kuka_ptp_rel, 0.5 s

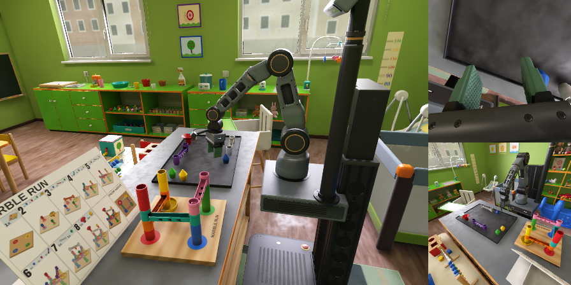R joints 3 8 127 5 42 -45, 412 -6 128, 5 5 -100, 64 -77 -1, 54. Torso joints 444. Base. Camera 145 996 624, 24 -89 -40, -97 -24 -4

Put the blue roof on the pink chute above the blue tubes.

PTP_REL {A1 15.78, A2 4.49, A3 0.87, A4 -3.11, A5 -3.29, A6 -11.99}
